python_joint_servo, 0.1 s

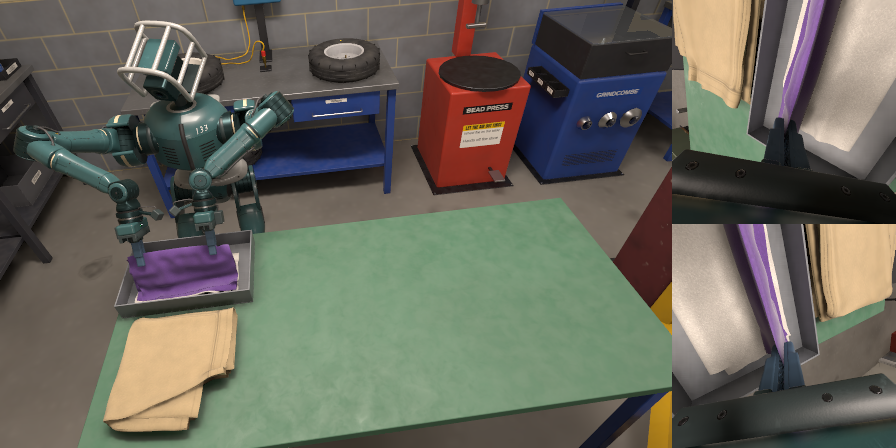R joints 127 30 -125 106 -93 58 -13, 535 -132 939, 50 0 -87, 87 -3 50, 3. L joints 128 20 -126 101 -89 55 -13, 539 74 943, 50 -2 -86, -86 4 -50, 3. Torso joints 285. Base. Camera 1434 325 1823, -72 9 -69, 17 98 -5
right.servo_j([2.213, 0.530, -2.188, 1.858, -1.631, 1.009, -0.225])
right.gripper.move(0.003)
left.servo_j([2.231, 0.347, -2.196, 1.771, -1.552, 0.961, -0.233])
left.gripper.move(0.003)
torso.move(0.285)
base.move(0.000, 0.000, 0.000)

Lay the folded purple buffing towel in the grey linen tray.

right.servo_j([2.212, 0.538, -2.196, 1.897, -1.657, 1.005, -0.185])
right.gripper.move(0.000)
left.servo_j([2.231, 0.350, -2.204, 1.810, -1.577, 0.953, -0.192])
left.gripper.move(0.000)
